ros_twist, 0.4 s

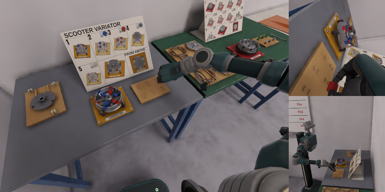R 541 -223 89, 57 10 -82, -14 99 2, 5, tips 15 32 124, 16 61 126, 7 44 67, -10 40 59, -21 39 54. Base. Camera 125 -24 554, 59 -15 -80, -25 -97 0

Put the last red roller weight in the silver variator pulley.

twist: {linear: {x: -0.010, y: 0.134, z: 0.052}, angular: {x: 0.16, y: 0.25, z: -0.62}}
gripper: {position: 0.000}
thumb: {thumb_x: -0.002, thumb_y: -0.002, thumb_z: 0.000}
index: {index_x: -0.003, index_y: 0.005, index_z: 0.000}
middle: {middle_x: 0.000, middle_y: 0.000, middle_z: 0.001}
ring: {ring_x: -0.002, ring_y: 0.005, ring_z: 0.000}
little: {little_x: 0.000, little_y: 0.000, little_z: 0.000}
cmd_vel: {linear: {x: 0.000, y: 0.000}, angular: {z: 0.000}}
